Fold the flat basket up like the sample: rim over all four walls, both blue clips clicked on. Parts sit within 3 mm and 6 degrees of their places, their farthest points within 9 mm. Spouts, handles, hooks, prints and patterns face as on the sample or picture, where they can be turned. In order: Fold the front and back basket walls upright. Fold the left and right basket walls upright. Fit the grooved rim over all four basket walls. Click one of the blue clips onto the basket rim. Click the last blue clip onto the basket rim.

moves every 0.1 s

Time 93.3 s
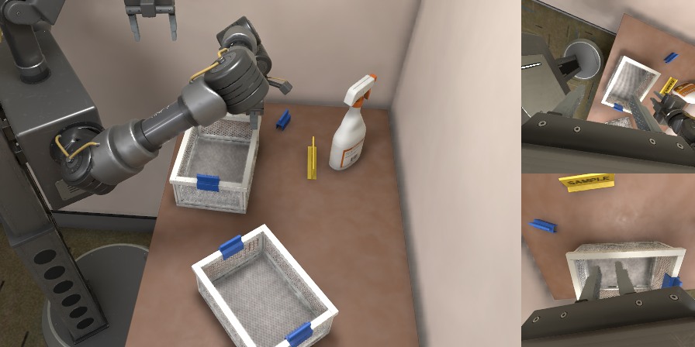C549 R497743509499600500507500400026e490656449 L436685524500600500600500507080e377620558

R497498498 B526501546
B516501528
R499498496
R499498495 L499498495
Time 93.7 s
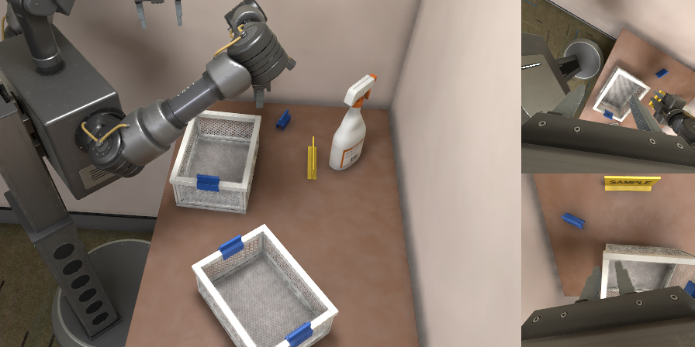C549 R500742527500600500517500401026e498656466 L437685536500600500599500516080e376620564

hold
hold
L500501502
hold
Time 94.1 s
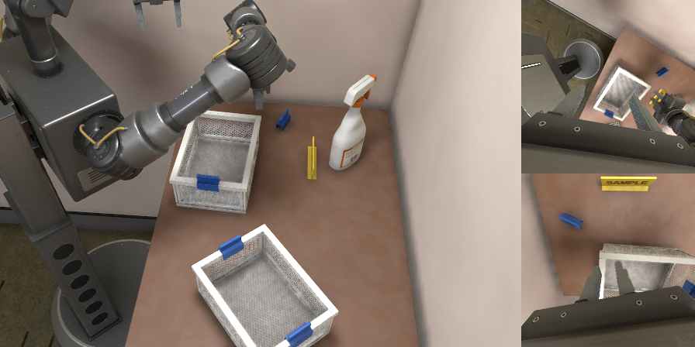C549 R500742525500600500516500401026e498656465 L437684534500600500599500516080e376620563

hold
hold
hold
R500500499
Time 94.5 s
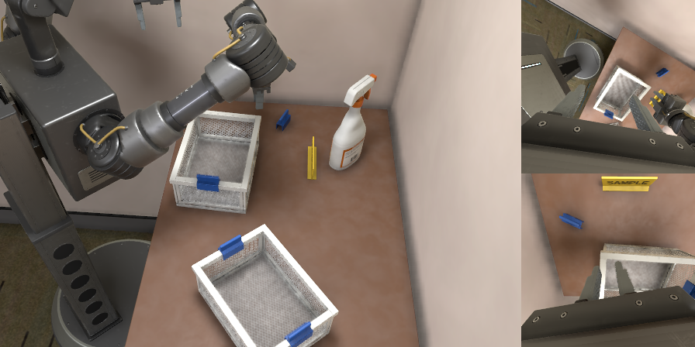C549 R500742525500600500516500401026e498656465 L437684534500600500599500516080e376620563

hold
R500500501
R501502502500504500500
R503504504500510500500
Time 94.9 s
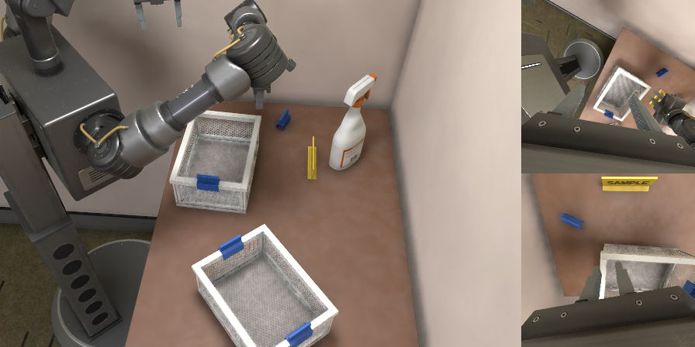C549 R500742526500600500515500401026e498656465 L437684535500600500599500516080e376620563

R506508507500518500500
R508512511500525500500
R510515514500531500500
R511517515500535500500
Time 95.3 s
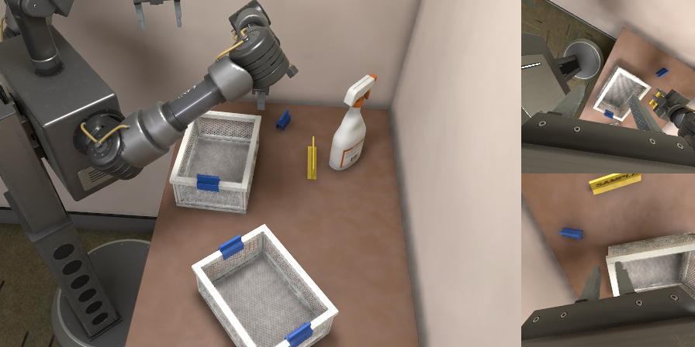C549 R502746529499600500485500401026e500660469 L437684534500600500599500516080e376620563

R512516515500536500500
R512516515500536500500
R512517515500536500500
R511517515500536499500
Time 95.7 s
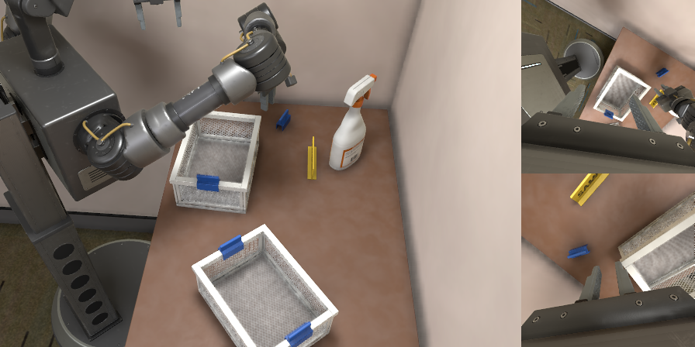C549 R507753535499600500441500419026e501667475 L437684534500600500599500516080e376620563

R511517515500535499500
R512517515500536500500e497511517
R512517515500536500500e496510518
R512516515500536500500e496512518
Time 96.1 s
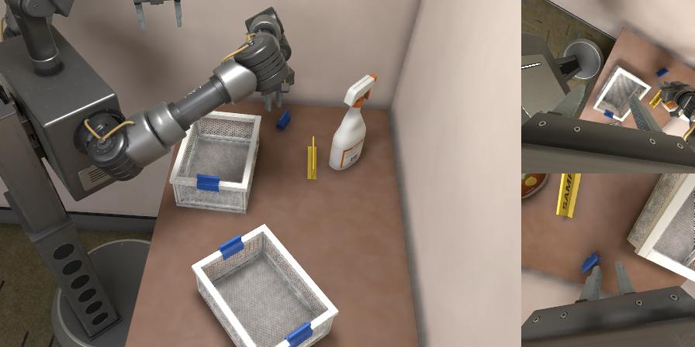C549 R512759540499600500411499454026e501672482 L437684535500600500599500516080e376620563

R511517515500536499500
R512517515500536499500
R511517515500536499500
R511516515500535500500
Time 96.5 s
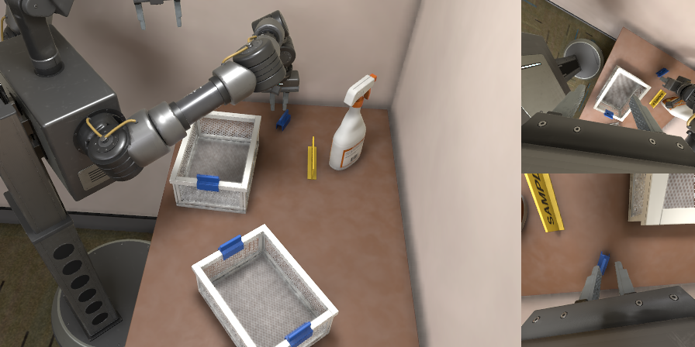C549 R516765546500600500400500494026e500680489 L437684535500600500599500516080e376620563

R510515514500533500500e493515518
R510513512500530500500e493513516
R508511510500523499500e494510512
R505508508500516499500
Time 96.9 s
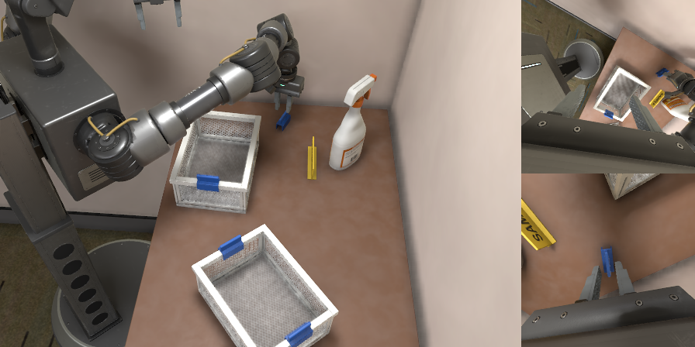C549 R520771551500600500408500539026e497686496 L437684535500600500599500516080e376620563

R503505504500509500500
R501501501500504500500
hold
R500499500
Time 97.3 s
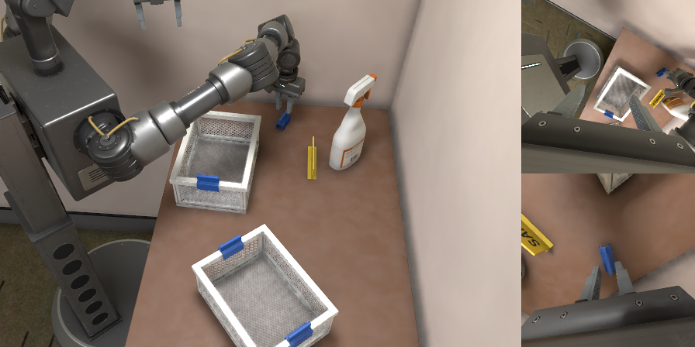C549 R520772552500600500412500547026e496687497 L437684535500600500599500516080e376620563

hold
R500503500500500500496
R500509500
R501515500501500500496
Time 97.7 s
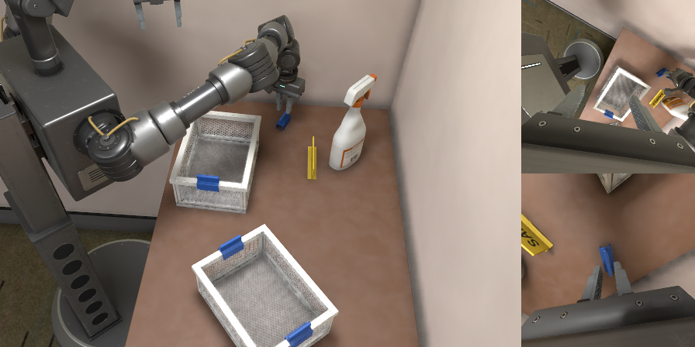C549 R520773552500600500412500547022e496688497 L437684535500600500599500516080e376620563

R501520500501500500496
R500520500500500500496
R500516500500500499495
R499511501
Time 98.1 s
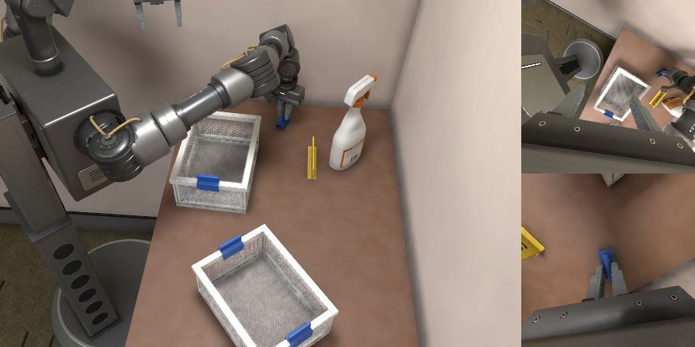C549 R521780552500600500412500547013e497693498 L437684534500600500599500516080e376620563

hold
hold
hold
R500500500500500500496
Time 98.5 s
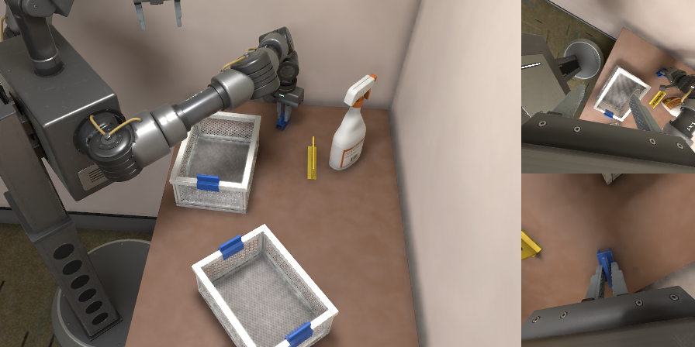C549 R521782552501600500412500547013e497693497 L437684534500600500599500516080e376620563

hold
R500500500500500500497
hold
hold
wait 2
